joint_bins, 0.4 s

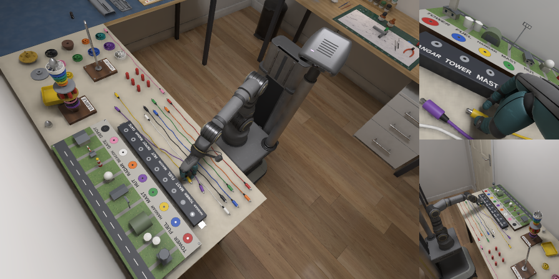R joints 3 -5 16 104 -4 42 33, 491 115 22, 6 26 -97, 98 -21 0, 6, tips 13 27 104, 13 54 105, 5 36 60. Torso joints 230. Base. Camera 805 411 987, -43 -33 -84, -75 65 13

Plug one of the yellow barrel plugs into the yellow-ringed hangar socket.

129 127 124 101 134 156 119 28 127 121 130 127 134 130 128 127 130 128 128 128 128
